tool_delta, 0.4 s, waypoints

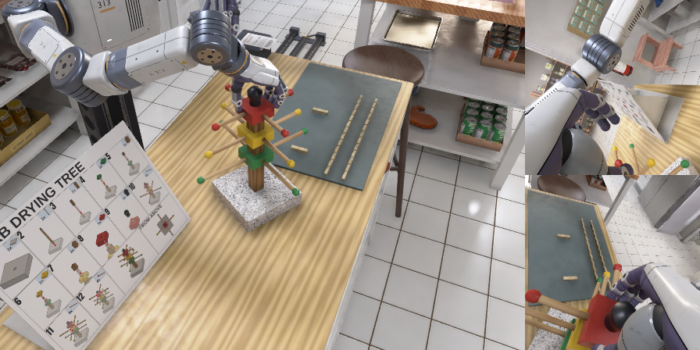R -14 584 814, -6 99 11, 87 -1 50, 56, tips 14 9 124, 20 79 126, 4 81 125, -12 83 122, -27 76 109. L -96 530 998, 0 88 -48, 84 26 48, 50, tips 15 -14 124, 24 -79 125, 6 -79 125, -10 -40 66, -21 -39 60. Base. Camera 882, 0 70 71, 100 -1 0

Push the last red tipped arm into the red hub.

R500500500500500502484t500517499i500491499m500494499r499499500l500500500 L500500500499501500501t500500500i500500500m500500500r500500499l499500500 B500500500
